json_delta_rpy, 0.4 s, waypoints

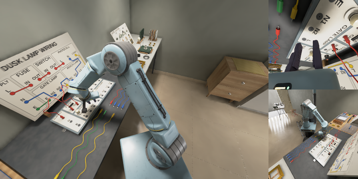R 450 371 107, 18 2 -98, -13 99 0, 27. Base. Camera 15 165 677, 63 -17 -76, -26 -97 0

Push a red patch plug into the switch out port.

{"arm": {"position": {"x": 4.8, "y": -65.1, "z": 2.4}, "rotation": {"roll": -3.1, "pitch": 21.5, "yaw": -14.6}}, "base": {"forward": -0.2, "left": -0.1, "turn_left": 0.0}}
